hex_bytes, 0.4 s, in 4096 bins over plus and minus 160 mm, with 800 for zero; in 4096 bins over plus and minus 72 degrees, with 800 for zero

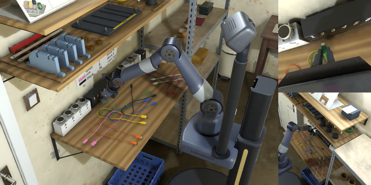R -217 1112 1399, -43 87 24, 50 0 87, 16. Base. Camera 2085, -1 60 80, 100 1 0

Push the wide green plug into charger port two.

818800811800800800FFF800800800
